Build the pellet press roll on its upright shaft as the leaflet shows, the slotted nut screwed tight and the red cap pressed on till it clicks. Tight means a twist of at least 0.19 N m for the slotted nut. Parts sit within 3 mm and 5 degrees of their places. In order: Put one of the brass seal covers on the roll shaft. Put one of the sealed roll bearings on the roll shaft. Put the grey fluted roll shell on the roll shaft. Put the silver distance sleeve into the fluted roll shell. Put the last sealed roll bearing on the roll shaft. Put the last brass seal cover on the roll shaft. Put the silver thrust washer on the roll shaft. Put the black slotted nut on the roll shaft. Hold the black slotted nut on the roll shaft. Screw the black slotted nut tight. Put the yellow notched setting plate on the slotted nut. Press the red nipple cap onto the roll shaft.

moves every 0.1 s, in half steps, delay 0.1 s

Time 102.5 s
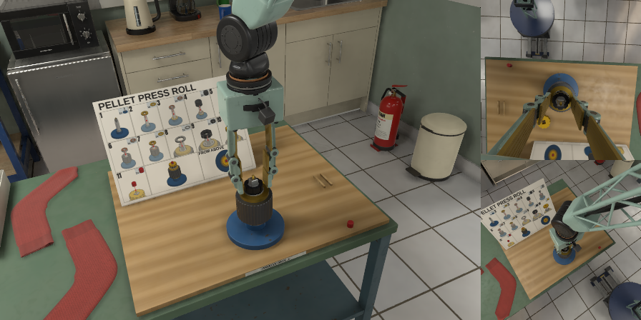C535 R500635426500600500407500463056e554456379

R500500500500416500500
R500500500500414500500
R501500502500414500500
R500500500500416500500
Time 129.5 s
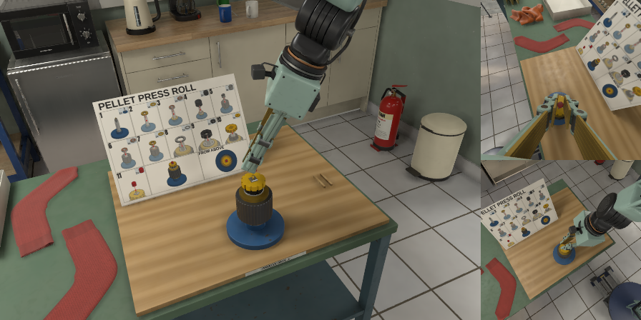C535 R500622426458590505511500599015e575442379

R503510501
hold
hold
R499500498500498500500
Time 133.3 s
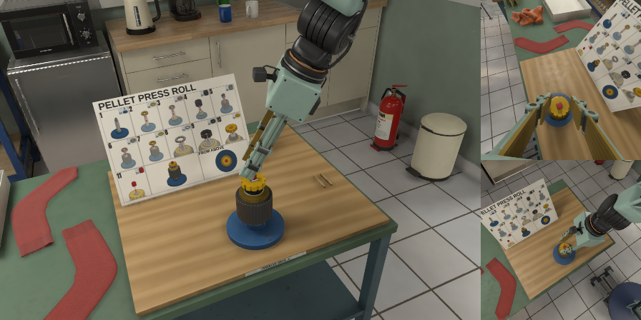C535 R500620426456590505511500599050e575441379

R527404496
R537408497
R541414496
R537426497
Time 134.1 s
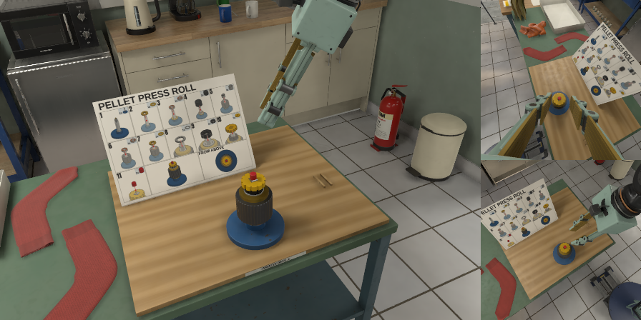C535 R512587424456589505511499599050e597421361

hold
R500500500
hold
hold
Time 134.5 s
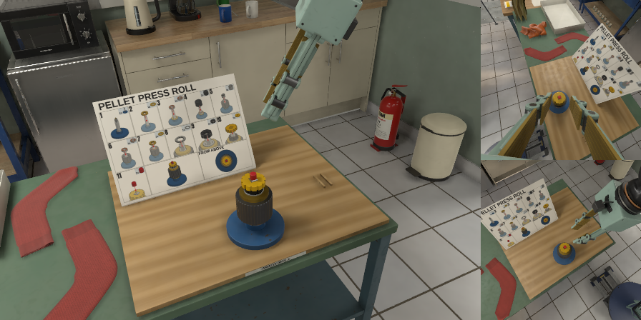C535 R513585424456590505510500599050e599420360

hold
hold
hold
hold
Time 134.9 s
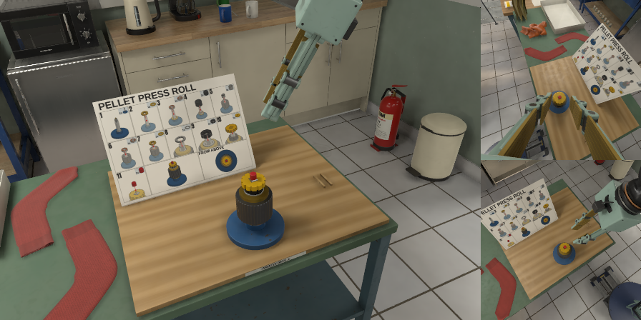C535 R513585424456590505510500599050e599420360

hold
hold
hold
hold
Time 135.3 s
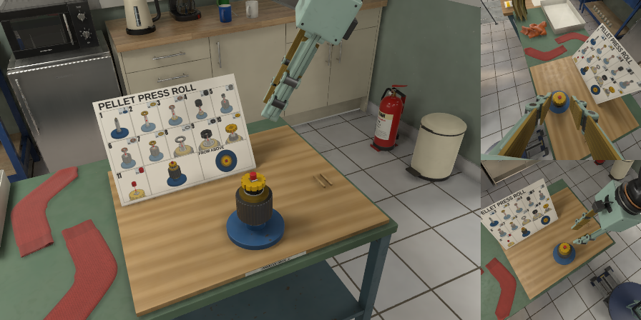C535 R513585424456590505510500599050e598420360

done
